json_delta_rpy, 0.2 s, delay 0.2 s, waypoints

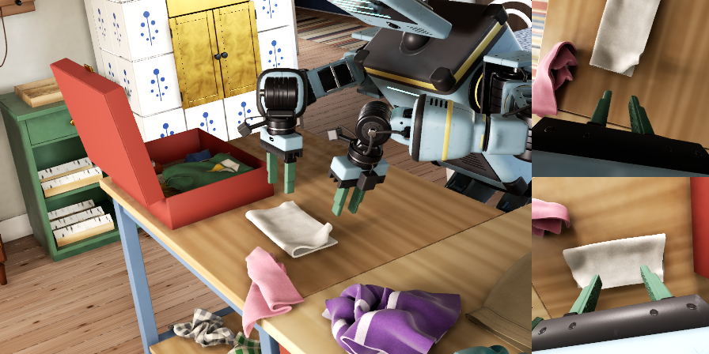R 611 55 119, 12 -2 -99, -3 -100 1, 65. L 571 246 108, 18 -34 -92, -98 1 -20, 30. Base. Camera 1390 1459 791, -43 -82 -38, -86 51 -11

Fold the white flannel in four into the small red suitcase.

{"right": {"position": {"x": 5.2, "y": 6.3, "z": 2.0}, "rotation": {"roll": 0.9, "pitch": 1.8, "yaw": -4.5}}, "left": {"position": {"x": 2.1, "y": 2.6, "z": 0.6}, "rotation": {"roll": -0.1, "pitch": 1.5, "yaw": 0.0}}, "base": {"forward": 0.2, "left": 0.4, "turn_left": 0.0}}
